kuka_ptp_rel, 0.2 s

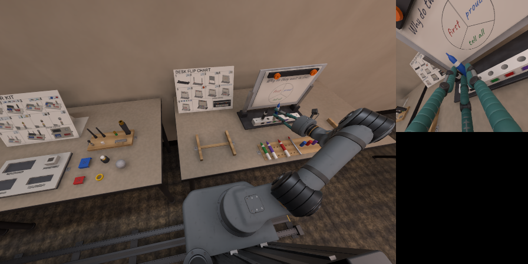R joints 88 -25 56 99 72 84 3, 525 -431 142, 94 23 -26, 23 -97 -3, 26. Torso joints 687. Base. Camera 13 155 734, 60 -11 -79, -17 -98 0

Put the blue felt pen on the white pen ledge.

PTP_REL {A1 -0.42, A2 -0.70, A3 8.37, A4 -5.81, A5 0.33, A6 9.03, A7 -7.81}
GRIP(16.4)
